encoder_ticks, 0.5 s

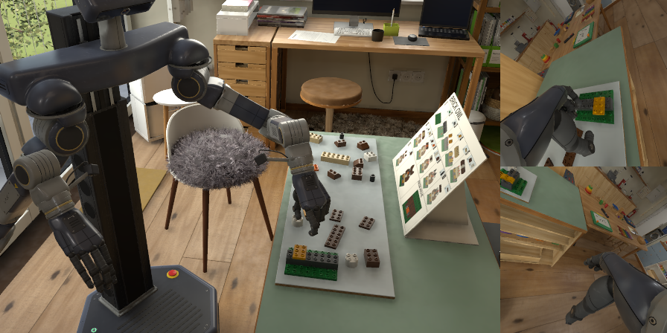R joints 99 47 -63 135 60 -100 11, 334 -329 895, 0 0 -100, 100 1 0, 96, tips 15 -12 123, 21 106 124, 4 106 125, -13 107 122, -28 104 102. L joints 39 60 -66 92 51 -75 12, 562 125 848, 1 0 -100, -88 48 0, 37, tips 15 -12 112, 15 -83 113, 6 -44 74, -10 -40 66, -22 -39 59. Torso joints 473. Base. Camera 1083 -692 1601, -56 65 -51, 76 65 0
3176,2580,1335,3581,2727,912,2168,96,15,-12,123,21,106,124,4,106,125,-13,107,122,-28,104,102,2489,2732,1293,3093,2625,1197,2180,37,15,-12,112,15,-83,113,6,-44,74,-10,-40,66,-22,-39,59,473,0,0,2048

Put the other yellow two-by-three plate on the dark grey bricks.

3175,2581,1335,3581,2726,912,2168,96,15,-12,123,21,106,124,4,106,125,-13,107,122,-28,104,102,2560,2665,1262,3232,2379,1026,2556,37,15,-12,112,15,-83,113,6,-44,74,-10,-40,65,-21,-39,59,473,0,0,2048
